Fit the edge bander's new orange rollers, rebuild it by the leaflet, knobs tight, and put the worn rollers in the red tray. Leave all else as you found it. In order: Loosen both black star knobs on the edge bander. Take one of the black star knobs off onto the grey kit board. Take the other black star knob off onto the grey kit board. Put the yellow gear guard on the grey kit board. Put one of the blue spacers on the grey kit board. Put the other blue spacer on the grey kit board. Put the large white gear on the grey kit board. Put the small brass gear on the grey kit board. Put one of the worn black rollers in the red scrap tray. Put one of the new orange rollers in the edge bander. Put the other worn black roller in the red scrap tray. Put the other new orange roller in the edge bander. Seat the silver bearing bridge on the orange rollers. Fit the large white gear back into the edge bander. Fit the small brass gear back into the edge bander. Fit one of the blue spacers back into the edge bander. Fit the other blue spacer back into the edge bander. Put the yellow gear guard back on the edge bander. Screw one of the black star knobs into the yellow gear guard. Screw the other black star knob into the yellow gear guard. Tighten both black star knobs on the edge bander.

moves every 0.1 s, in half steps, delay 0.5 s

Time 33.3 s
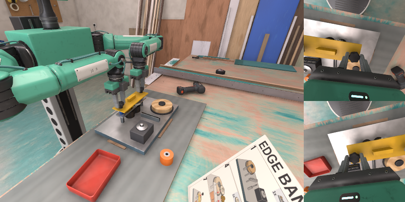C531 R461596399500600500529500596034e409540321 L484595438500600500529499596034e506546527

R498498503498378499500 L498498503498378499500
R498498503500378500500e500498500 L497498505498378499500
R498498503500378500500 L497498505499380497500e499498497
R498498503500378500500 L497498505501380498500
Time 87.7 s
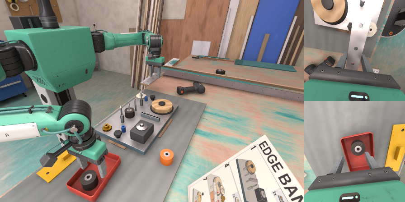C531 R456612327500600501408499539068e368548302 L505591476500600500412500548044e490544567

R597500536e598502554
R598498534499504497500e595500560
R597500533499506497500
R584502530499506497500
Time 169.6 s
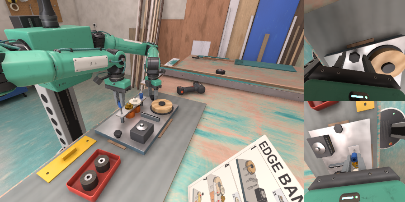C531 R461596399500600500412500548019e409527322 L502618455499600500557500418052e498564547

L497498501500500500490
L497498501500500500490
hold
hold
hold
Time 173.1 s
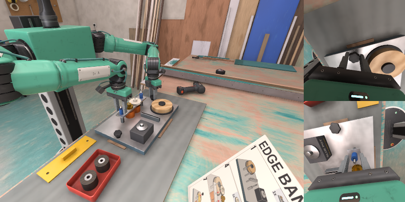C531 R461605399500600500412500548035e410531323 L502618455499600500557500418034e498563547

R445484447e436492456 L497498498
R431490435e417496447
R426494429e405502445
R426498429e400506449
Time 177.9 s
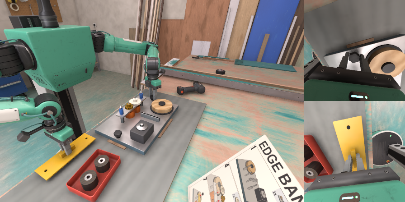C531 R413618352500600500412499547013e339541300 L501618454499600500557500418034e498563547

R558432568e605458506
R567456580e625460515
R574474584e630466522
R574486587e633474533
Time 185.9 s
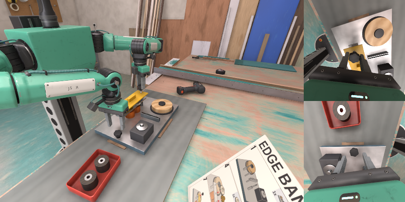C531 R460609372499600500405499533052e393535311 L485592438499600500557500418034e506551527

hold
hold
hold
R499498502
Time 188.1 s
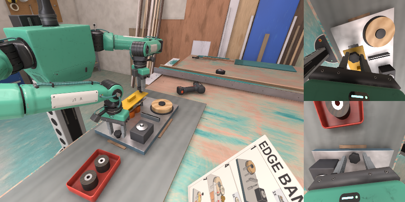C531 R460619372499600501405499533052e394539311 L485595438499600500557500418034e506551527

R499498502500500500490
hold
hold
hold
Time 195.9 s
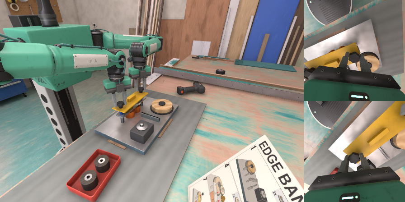C531 R461597399500600500596500527034e410520324 L484595438500600499596501527034e506548528

hold
hold
hold
hold
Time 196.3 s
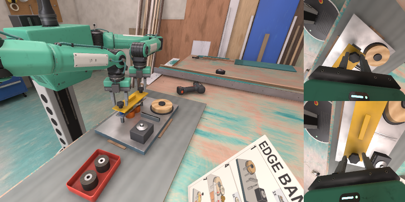C531 R461596399500600500600500495045e410520324 L484596438499600499600501495034e506548529

hold
hold
hold
R496500500
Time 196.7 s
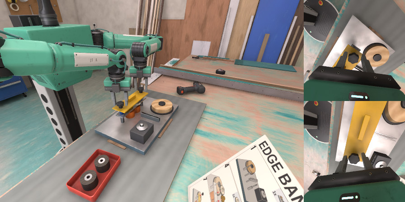C531 R461596400499600501600501495045e410520324 L485595439499600500600501494045e506548528

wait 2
R498498499
R498498499500492500500 L497498501500492500500
R498498499500452500500e500502500 L497498501500450500500e499496497
R497498501501408498500 L496498500500406500500
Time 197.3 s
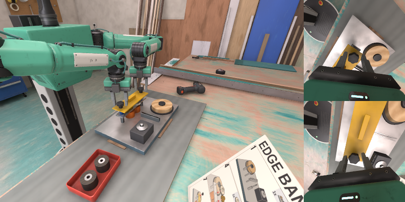C531 R461597399499600501600501495045e410520324 L485595439499600500600501494045e506548528

R497498501501384498500 L497498498500384500500
R497498501500378500500e500514496 L497498498500380500500
R498498499500380500500 L498498499500380500500
R498498499498378499500e501510498 L497498501500378500500e499500497
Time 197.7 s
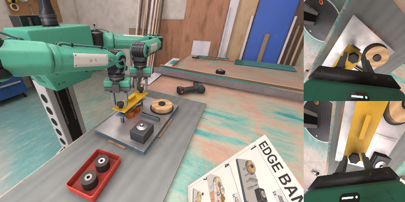C531 R461597399499600501600501509045e410520324 L485595439499600500600501509045e506547528

R497500501498378499500 L497500501500378500500
R497500501500378500500e501510498 L497498501500378500500
R497500501500380500500 L497498501500380500500
R498498499501380498500 L498498499500378500500
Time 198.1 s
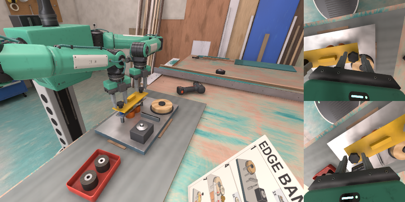C531 R461596399499600501559500581045e409523323 L485595438499600500559500581045e506548528

R497498501500378500500e499510497 L497500498500378500500e499500497
R496498500500378500500 L497498498500378500500
R497498501500380500500 L497498501500380500500
R497500501501378498500e502510501 L497498501502378501500
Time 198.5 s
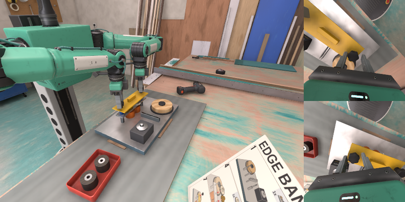C531 R461597399499600501475499597045e410525323 L484595439499600500476500597045e506549528

R498500499499378497500 L497498501502378501500
R498498499499378497500 L498498499501380498500
R497498501500378500500e499508497 L497500501501378498500
R497498501500380500500 L496498500500378500500e500502500
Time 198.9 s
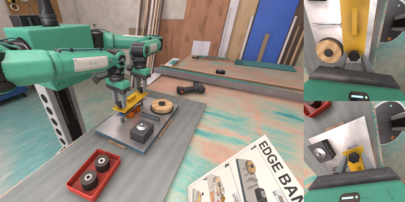C531 R460596399499600501410499543045e409527322 L484595438499600500410500543045e506549528

R497498501500380500500 L496498500500378500500
R497498501499378497500 L498498499500380500500
R498500499501378498500e500510500 L497500498500378500500
R498498499500378500500 L498498499500378500500e500498496
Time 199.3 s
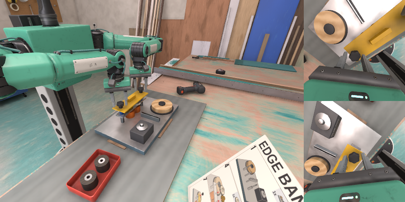C531 R460596399500600501409500458045e409529322 L484595438500600500409500458045e506550527

R497498501500380500500 L497498501501380498500
R497498501501386498500 L497496501500386500500
R496500500501416498500 L496498500500416500500
R497498498500452500460e500500500 L497498501502452501460
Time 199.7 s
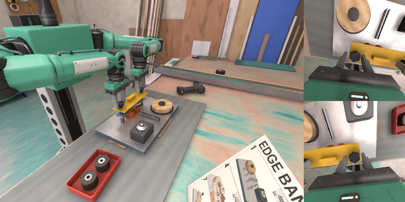C531 R460597399500600501475501403045e409530322 L484596438499600500475499403045e506551527

R498498499500480500460 L497500501502480501460
R499498502500494500461 L495500504502494501465
hold
hold
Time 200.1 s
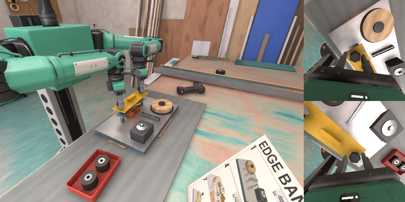C531 R460596399500600501550501413045e409532321 L484595438500600500549500413045e506551527

hold
R498498503500548500500 L495500504500550500500
R498498503500598500500 L495500504500598500500
R498498503500622500500e500496500 L495500504500622500500
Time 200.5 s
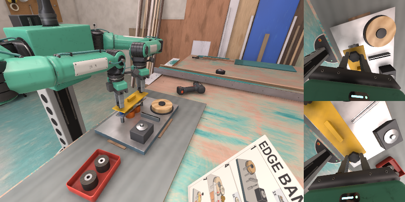C531 R460596399499600501557501418034e409531321 L484595438500600500558500418034e506551527

R499498502500622500500 L495500504500624500500
R499498502500622500500e502494504 L495500504500624500500
R498498499500622500500 L495500504500624500500
R498498499500622500500e501492503 L495500504500624500500
R498498499499622502500 L495500504500624500500e501490503
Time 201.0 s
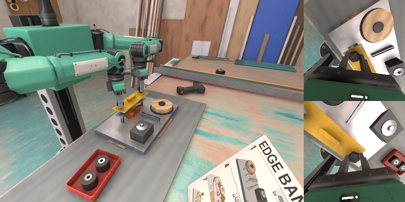C531 R460597399499600501517501401034e409531321 L484595438499600500518500402034e506551527

R497498498499622502500 L495500504500624500500
R497498498499622502500 L495500504502624501500
R497498498499622502500e502492504 L495500504502626501500
R495498497499622502500 L495500504502624501500
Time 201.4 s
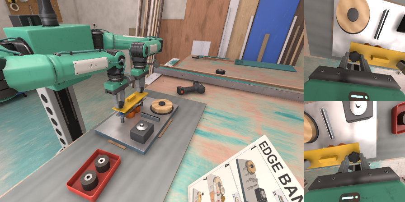C531 R460597399500600501435501424034e409529322 L484595438500600500436500423034e506551527

R495498497499622502500 L495500504502624501500
R492498498501622503500e501492503 L495500504501624498500
R492498498501620503500e501490503 L495500504501624498500
R492498498501622503500e501490503 L495500504500624500500
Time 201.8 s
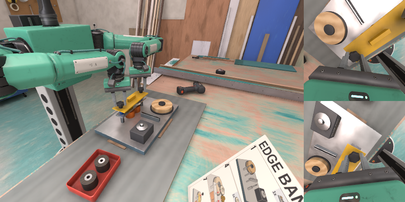C531 R461597399500600501400500502034e409528322 L484595438500600499400500501034e506549527

R491498499501622503500e500496500 L495500504500624500500
R491498499502622504500e501494503 L495500504501624498500
R490498501503622502500e499494502 L495500504501624498500
R490498501503620502500e497496498 L495500504500624500500
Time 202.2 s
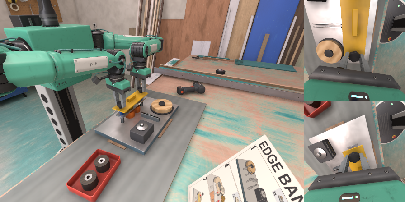C531 R461597399501600501438500578034e409526322 L484595438500600499437500577034e506549527

R492498502503620502500e497494498 L495500504500624500500
R491498504502622501500 L495500504500624500500
R491498504502622501500 L495500504500624500500
R493498505503614499500e499492502 L495500504502618501500
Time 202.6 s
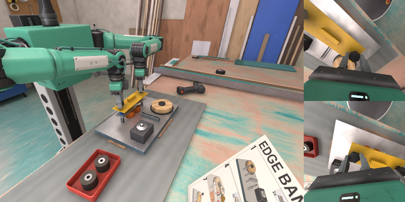C531 R461597399500600500521500598034e410523323 L484596438500600500519500598034e506548527

R493498505503584499500 L495500504502588501500
R494498506502548501514 L495500504500552500514
R495498504500522500511 L495500504500524500511
hold
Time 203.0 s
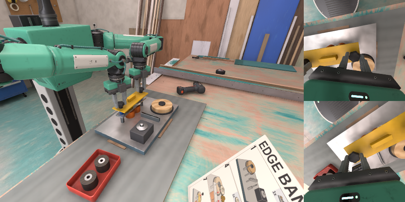C531 R461597398500600500588500547034e409521323 L484596437500600499588500548034e506547528

R497498501501500498500
R498500499
hold
hold
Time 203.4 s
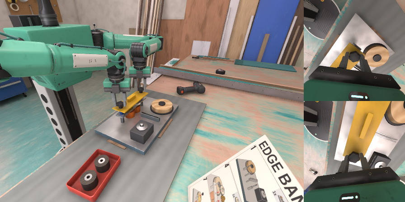C531 R460597399499600500600501495045e410520324 L484596438500600499600500495046e506548528

hold
R497498501500452500500 L497498501500452500500
R498498499500402500500e501512498 L498498499500402500500e500498496
R498498499500380500500 L498498499500380500500
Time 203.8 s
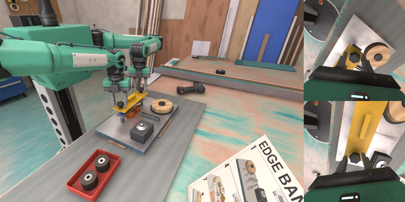C531 R460597399500600501600500495045e409520324 L484596438500600500600500495045e506548528

R498498499500380500500 L498498499500380500500
R497500501500378500500e503512499 L497498501500378500500
R497500501501378498500 L497498501502378501500
R497498501501380498500 L497498501502380501500
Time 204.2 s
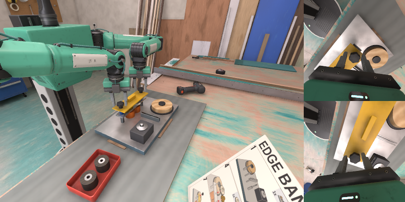C531 R460597399500600501596500528045e409521323 L484596438500600500596501528045e506548528

R498498499500378500500e501512498 L498498499500378500500e501500498
R498498499498378499500 L498498499500378500500
R497498501498378499500e503506502 L497498501500378500500
R497498501500380500500 L497500501500380500500
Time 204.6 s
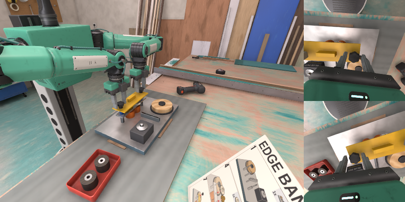C531 R460597399500600501540499592045e409524323 L484596438500600500540500592045e506548527

R497498501500380500500 L497498501501380498500
R497500501501378498500e499512497 L497498501500378500500
R498500499501378498500 L498498499500378500500
R498498499498380499500e502504501 L498498499500380500500
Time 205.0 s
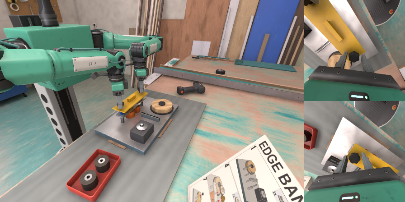C531 R460597399500600501454499589045e409526322 L484596438499600500455500589045e506548527

R497498501498378499500 L498498499500378500500e500500496
R497498501500378500500 L497498501500378500500
R498500499500378500500e499510497 L499498502501378498500
R498500499501380498500 L497498501501380498500
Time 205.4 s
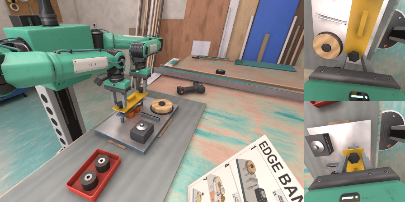C531 R460597399500600501402499522045e409528322 L484596438499600500403499522045e506550527

R497498501501380498500 L498498499500380500500
R497498501500378500500e499506497 L498500499500378500500
R497498501500378500500 L498500499500378500500
R497498501501378498500 L497498501500378500500e500502500
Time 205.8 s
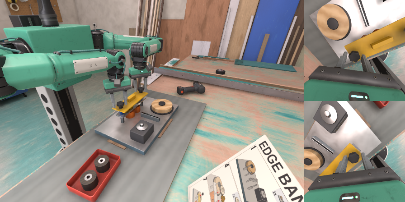C531 R460597399499600501421500439045e409529322 L484596438500600500421500439045e506550527

R498500499501384498500 L497498501500384500500
R498498499500416500500 L498498499500416500500
R497498501500452500460e500498500 L498498499500452500460
R497498501500480500460 L499498502500480500460
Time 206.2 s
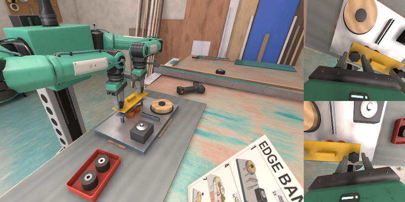C531 R460597399499600501496501400045e409530321 L484596438500600500496500400045e506552527

R497498501500494500460 L497498501500494500460
R497498501 L497498501500500500490
L497498501500500500490
L497498501500500500490
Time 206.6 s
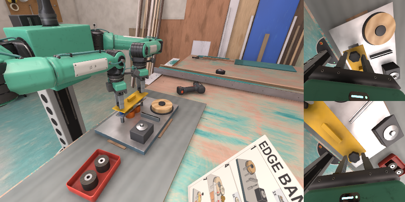C531 R460597399499600501555501417041e409531321 L484596438500600500555500417044e506552527

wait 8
R498498503500550500500 L497498501500550500500
R498498503500598500500 L497498501500598500500e501492498
R499498502500620500500 L497498501500620500500
R497498501500620500500e500496500 L497498501500620500500
R498498499500622500500 L497498501500622500500
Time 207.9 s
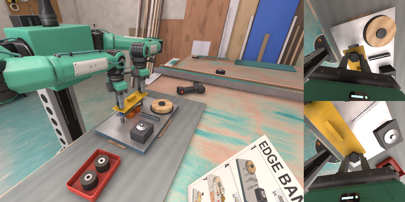C531 R460597399499600501558501418034e409531321 L484596438500600500557500418034e506552527

R498498499500622500500e501490503 L497498501500622500500
R498498499500622500500 L497498501500622500500
R498498496500622500500 L497498501500620500500
R498498496499622502500e500494500 L497498501500622500500e501494503
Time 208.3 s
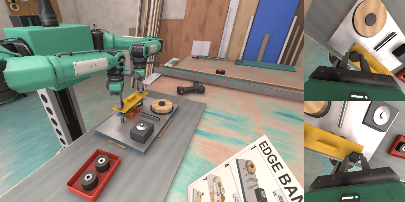C531 R460597399500600501474501404034e409531321 L484596438499600500473500404034e506551527

R496498495499622502500 L497498501500622500500
R496498495499622502500 L496498502500622500500
R496498495499622502500e498492499 L496498502500622500500
R493498496499622502500 L497498501500622500500
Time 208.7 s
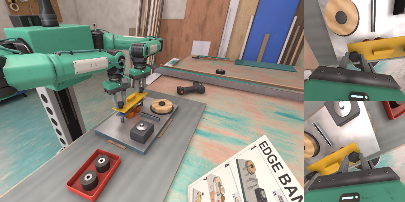C531 R460597399500600501414501449034e409529322 L484596438499600500414500449034e506551527

R493498496499622502500e501490503 L497498501500620500500
R491498495501622503500e499490502 L497498501500620500500e501492503
R490498497501622503500e501492503 L497498501500622500500
R490498497501622503500e501492503 L497498501500622500500
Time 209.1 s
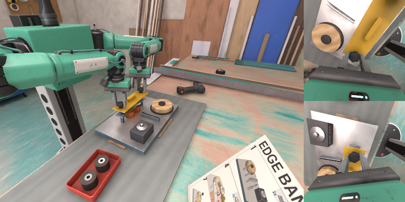C531 R461597399501600501410500544034e409528322 L484596438500600500410500545034e506549527

R489498498502620504500e501494503 L497498501500622500500
R489498498502620504500e501494503 L497498501500622500500
R490498501502620504500e500498500 L497498501500620500500
R490498501503622502500e497494498 L497498501500620500500
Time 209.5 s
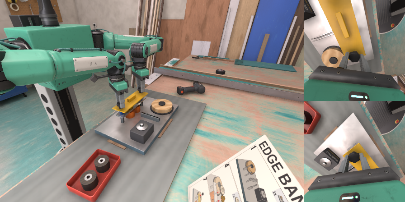C531 R461597399501600500467500594034e409525322 L484596438500600500466500594034e506548527

R490498501503622502500e499492502 L497498501500622500500
R491498504502622501500e498492499 L497498501500622500500
R491498504503614499500e499494502 L497498501500616500500
R493498505503584499500 L497498501500584500500
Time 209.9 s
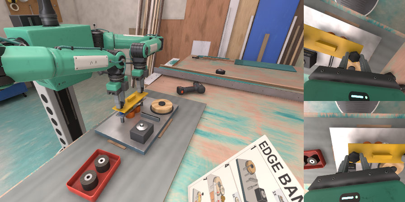C531 R461597399500600500551500586034e410523323 L484596438500600500551500586034e506547527

R494498503503548499514 L497498501500548500515
R494498503503520499511 L497498501500522500511
hold
R497498501500500500500
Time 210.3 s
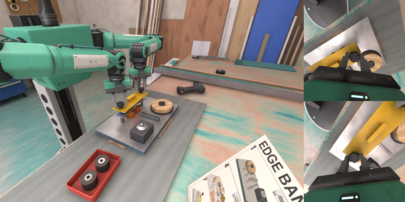C531 R461597398500600500599500517034e409521324 L484596438500600500599500517034e506547527

hold
hold
hold
hold
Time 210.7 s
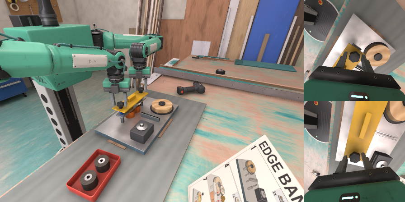C531 R460597399500600501600500495045e409520323 L484596438500600500600500494045e506547527

R497498501500452500500 L497498501500450500500
R497498501500404500500e503514499 L497498501500402500500
R498500499501382498500 L497498501500380500500
R500498500501378498500e499510497 L498498499500380500500
R497498501500378500500 L498498499500378500500
